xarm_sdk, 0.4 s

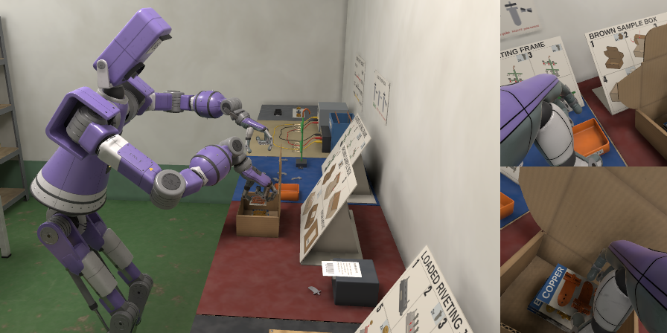R 567 -2 904, -5 4 -100, 100 0 -5, 33, tips 15 14 111, 16 79 109, 6 45 63, -10 43 56. L 549 270 1009, 13 -42 -90, -98 9 -18, 43, tips 15 -7 120, 15 -86 121, 6 -43 74, -10 -40 66. Base. Camera 685 -1590 1586, -9 94 -33, 100 9 0
right.set_servo_cartesian([567.4, -2.0, 903.9, -177.0, -2.0, 90.2])
right.set_gripper_position(292)
right.move_thumb(15.3, 13.8, 111.1)
right.move_index(16.0, 78.5, 109.2)
right.move_middle(6.1, 44.9, 63.1)
right.move_ring(-9.8, 43.1, 56.1)
left.set_servo_cartesian([549.3, 270.0, 1009.1, -168.9, -23.5, -99.5])
left.set_gripper_position(381)
left.move_thumb(15.3, -6.8, 120.0)
left.move_index(14.6, -86.4, 120.6)
left.move_middle(6.1, -43.1, 73.9)
left.move_ring(-10.3, -39.8, 66.1)
base.move(0.0, 0.0, 0.0)

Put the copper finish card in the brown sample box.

right.set_servo_cartesian([572.2, -1.7, 856.5, -177.1, -2.1, 90.2])
right.set_gripper_position(158)
right.move_thumb(15.8, 26.8, 108.6)
right.move_index(17.6, 66.9, 106.0)
right.move_middle(6.2, 45.0, 63.1)
right.move_ring(-9.8, 42.7, 56.3)
left.set_servo_cartesian([549.6, 269.9, 1009.1, -168.9, -23.6, -99.5])
left.set_gripper_position(384)
left.move_thumb(15.2, -6.6, 119.7)
left.move_middle(6.1, -43.6, 73.3)
left.move_ring(-10.3, -40.0, 65.7)
base.move(0.2, -0.1, 0.0)
